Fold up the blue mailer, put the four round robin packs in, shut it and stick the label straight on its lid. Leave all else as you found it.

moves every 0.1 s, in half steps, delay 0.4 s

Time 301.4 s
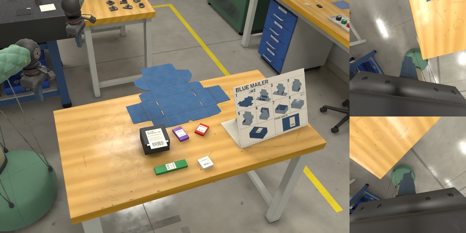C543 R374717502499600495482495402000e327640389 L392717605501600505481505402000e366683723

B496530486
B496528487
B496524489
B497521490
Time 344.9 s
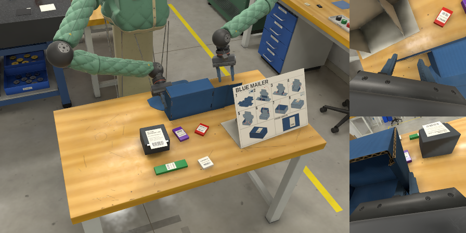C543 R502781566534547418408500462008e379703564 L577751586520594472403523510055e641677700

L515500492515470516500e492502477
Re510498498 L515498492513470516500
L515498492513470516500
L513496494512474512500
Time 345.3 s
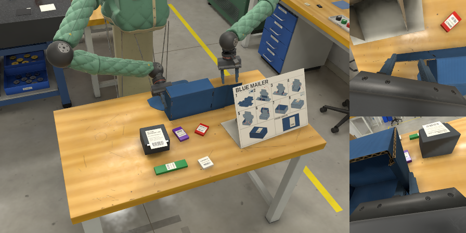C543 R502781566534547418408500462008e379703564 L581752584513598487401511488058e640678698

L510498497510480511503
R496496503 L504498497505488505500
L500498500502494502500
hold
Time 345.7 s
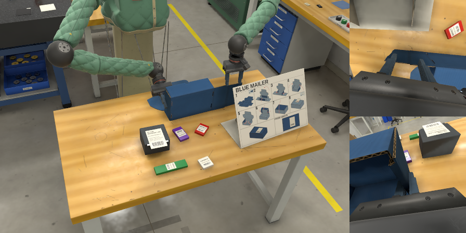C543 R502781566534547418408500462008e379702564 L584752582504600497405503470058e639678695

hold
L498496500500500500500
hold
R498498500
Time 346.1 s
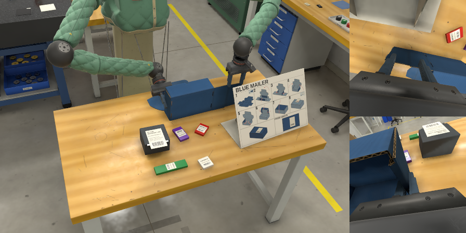C543 R502781566534547418408500462008e379702564 L586752581500600501407500462061e639679695

hold
hold
hold
hold
L496496503
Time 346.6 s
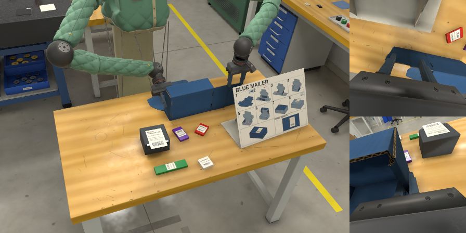C543 R502781566534547418408500462008e379702564 L586752581500600501407500462061e639679695

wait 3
L497514496
L495534491
L495556493
L495566497
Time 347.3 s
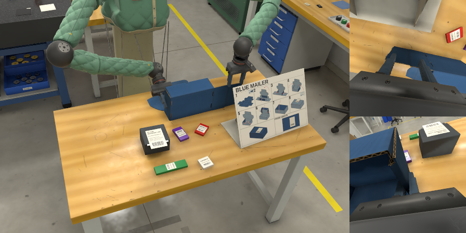C543 R502781566534547418408500462008e379702564 L586753581500600501407500462061e639679695

L498562500e491528483
L499546506498500498500
L495520533489500496500
L490504564478500491500
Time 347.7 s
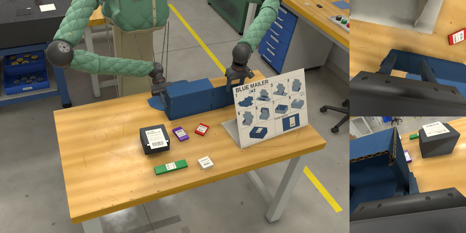C543 R502781566534547418408500462008e379702564 L585764580500600501407500462061e638684692

L477494572470500488500
L461496563468500487500
L446498547466500487500e507512533
L438500532465502485500e502512514
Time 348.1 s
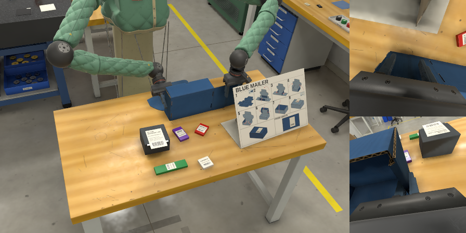C543 R502781566534547418408500462008e379702564 L585770587503600493407500462061e640686700

L440500515467502485500
L441498509466500487500
L446498530466500487500
L450498558465500485500
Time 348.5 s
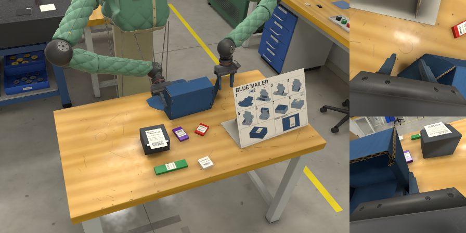C543 R502781566536546419409501460008e378702564 L575770597513594468407500462060e643688710

L449500566465500485500
L448502558465502485500e494546511
L448506532465502485500e488550488
L450512506465500485500e481558467
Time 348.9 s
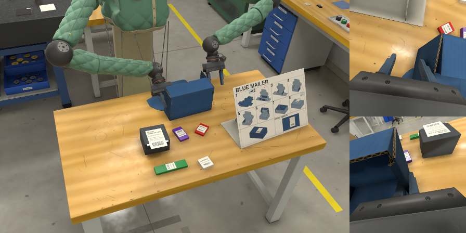C543 R502781566535547419408500461008e379702564 L564770603523581446408500462060e643695714

L451516483466500487500e475562453
L456518466470500488500e471556444
L470520452478500491500e471546446
L481522444487502494500e476528449
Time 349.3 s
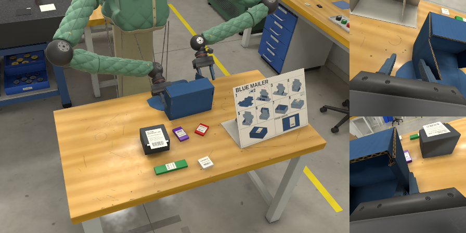C543 R502781566535546418408500461008e379702564 L553772611530562428408500462060e641706713

L496520446
L506516448500500498500
L513512452
L517508451500500498480e492496475
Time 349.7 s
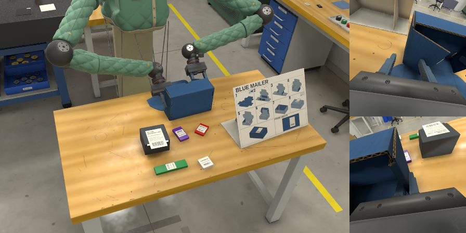C543 R502781566534547418407500462008e379702564 L547776602533547418407499462060e635715703

L520506457e495492481
L523504464500500500460e498492488
L525502476
L520500483500500500490
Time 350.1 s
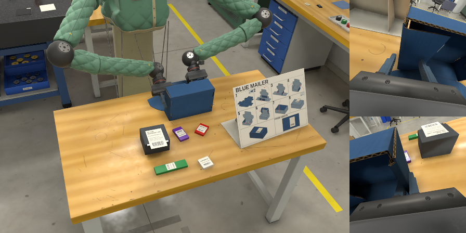C543 R502781565532547418407500463008e380702564 L549780591533546418407500462061e633716698

L516500487500500500490
L515500492500500500490
L510498498500500500477
hold
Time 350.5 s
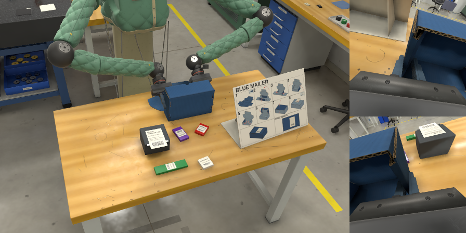C543 R501781565530547417406499465008e380703564 L555780586534546418407500462023e634714698

L498496502
L498498502
L495498509
L494498513
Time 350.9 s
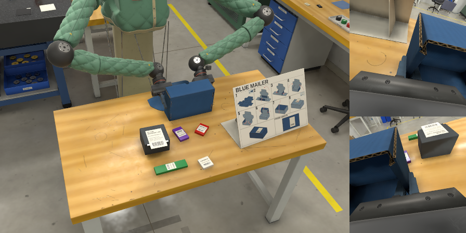C543 R502781565532546418407500463008e380702564 L557781585533546418407500463009e635713700

L494496511
hold
hold
hold
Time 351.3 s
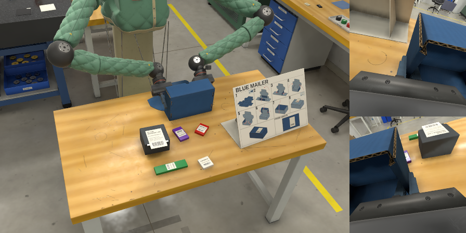C543 R502781566533546418407500462008e380702564 L557781586534546418407500462008e635714701

R498492498515500506500 L495492497515502506500e500478484
R494486499528500512500 L493488493528502512500e502460475
R486482502535500515500 L485484496535500515500e502458471
R479482509537498515500 L479486505537500515500e497464468
R474482514537498515500 L473486510537500515500e497466468
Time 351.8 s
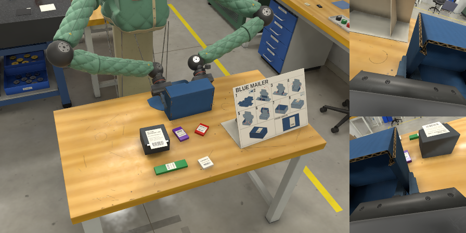C543 R502781566534548419408500462008e379701564 L557781587534548419408500462008e635713700

R470486519536498513500 L468490515534500513500e493474465
R463490524539498514500 L461492520537500515500e490476461
R460494526537498515500 L457496525537500515500e486482460
R456496529536500513500 L454498527536500513500e485486458
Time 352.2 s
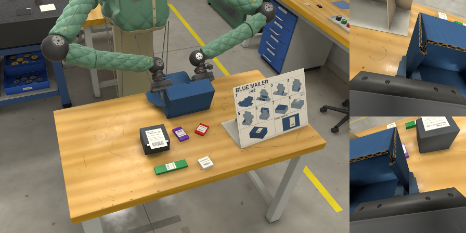C543 R499778566527569433407500462008e374691563 L554778587527569433407500462008e636704695

R454498531536500513500 L450502532536500513500
R450498532536498513500 L449504534537500515500
R453498534536498513500 L449504534537500515500
R453502534536500513500 L449506536536500513500
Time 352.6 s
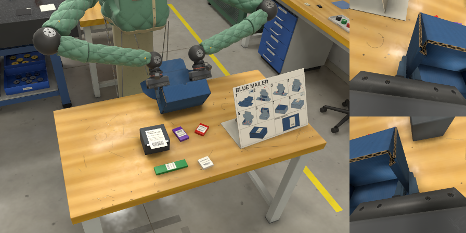C543 R491777571518587454407499462008e366684564 L546778591518587454407500463008e634700688

R453504534536500513500e475494508 L449508536536500513500e477504457
R454506531536500513500e481498507 L451510534536500513500
R458508529536500513500e487506506 L454512531536500513500
R463510526536500513500e490510503 L458514529535500515500
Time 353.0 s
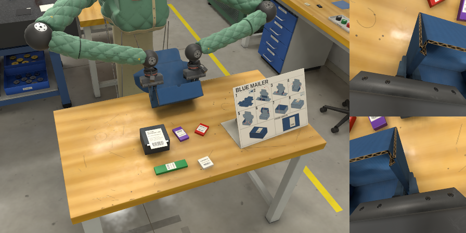C543 R480777577508597478407499462008e359681566 L535779598508597478407500462008e630700681

R467510523536500513500 L461514526537500515500
R472512518536500513500 L469516521537502515500
R479512511536500513500 L476516516536502513500
R489514506536500513500 L483518509536500513500
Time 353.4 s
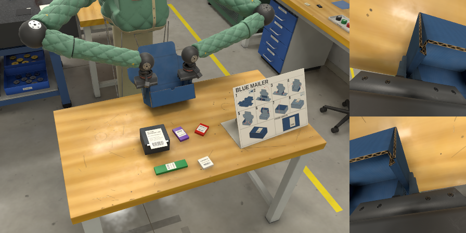C543 R471780583498600504407499462008e354681567 L525781605498600504408500462008e626702674

R494518501534502513500 L490520503534500513500
R498530498521502507500 L496522503519500507500
R496542499e518530497 L499524504
R494544501e516524498 L499530504498502500500
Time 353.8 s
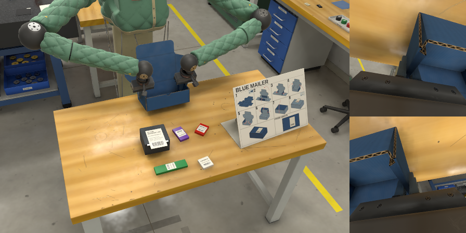C543 R465783586487594530408499462008e355685567 L519785608487594530407500462008e621708669

R494554501e516528498 L499540504
R494566501e512538500 L499550504
R494572503500502500508 L499562504
R494568503 L499568504498502500508
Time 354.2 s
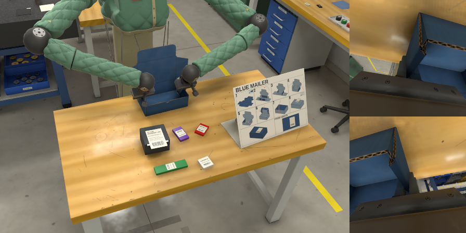C543 R464786585482588543408500462008e358687567 L519788608482588543408500462008e619711667

R495566505500500500500 L499562506
R500494498505498503500 L500498498504500501500
R497484505
hold
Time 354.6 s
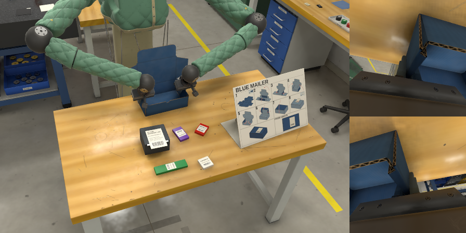C543 R465790585482590541408499461009e359690567 L519790608483589542408500462009e618712667

hold
R496498513503500504500 L496500513
R498500510498500502500e516498496 L498502510500500500500
R499504504490500498500 L499506506490498498500
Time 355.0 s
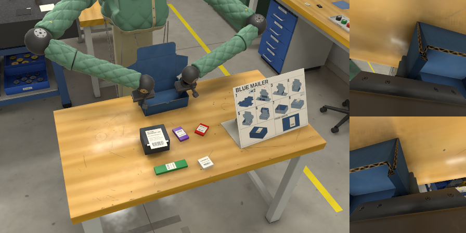C543 R465791583483590540408500461009e358690567 L519791605484590540408501462010e619712667

R500508500483498495500 L500510502481498495500
R500510502479500493500 L500510502478500491500
R498508502481500493500 L502508502483500493500
R496508503 L501508504489500496500
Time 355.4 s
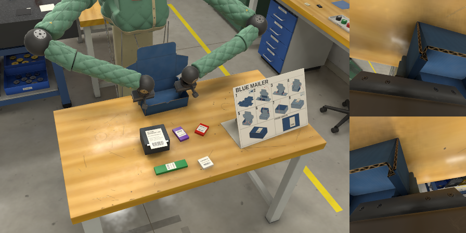C543 R465791584483590540408500462009e358689567 L519791607484590540408500462009e619711668

R497510505 L501512506
R497516505 L501516508
R497520507 L502522510
R495524509 L500526512
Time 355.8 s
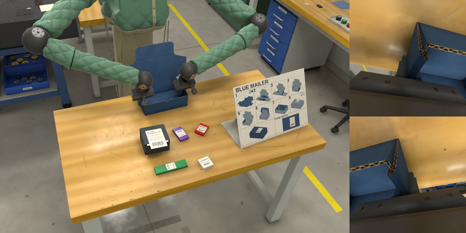C543 R465793584489595528408500462009e356688568 L519793607488595528408500462010e620711669

R494528511 L498528514
R494530513 L498530514e496514499
R492532515 L498532516
R493534517 L497534519
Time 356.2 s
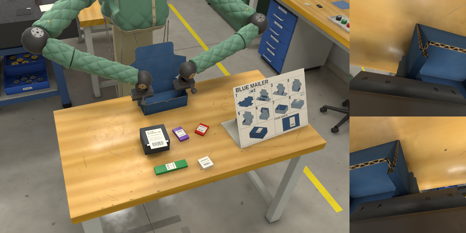C543 R465794584489596526408500462009e356689568 L519794607489596526408500462010e620711670

R493536517 L497536519
Re517516495
hold
hold
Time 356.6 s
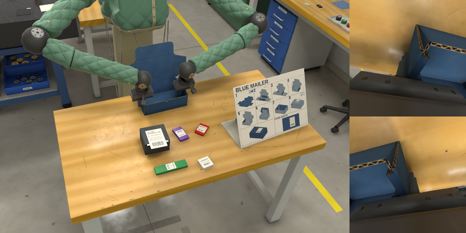C543 R465795584490597524408500461009e355690568 L519795607490597524408500462010e620711669

R491534520
hold
hold
R487526524515498508500 L494528527517498505500
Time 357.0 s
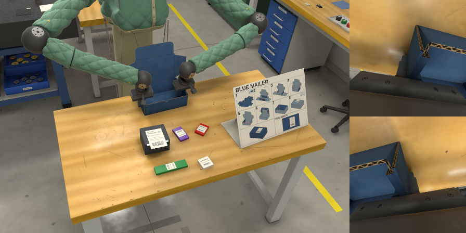C543 R465795584490597523408500461009e356689568 L519795607490597523408500462010e620711669

R482520529524498511500 L493522535526498510500
R481516533530498514500 L492518540532498513500
R482516531531498516500 L493518535532500513500
R484522527526498514500 L495524531528500512500
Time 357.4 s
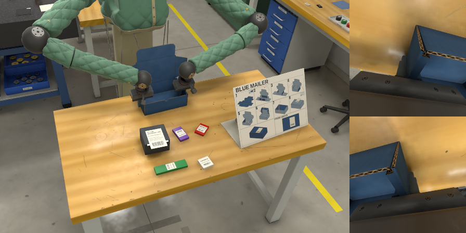C543 R465795584490597523408500461009e356689568 L519795607490597523408500461010e620711669

R486528524 L496530527
R485532522 L498534527
R485534522 L498536527
R485536522 L498538527
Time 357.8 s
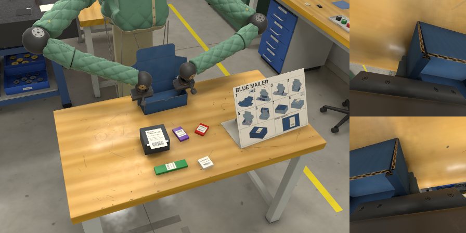C543 R464794587487594532408500461010e357689567 L518794609486594532408500461010e620712669

R485538522
L496540527
hold
hold
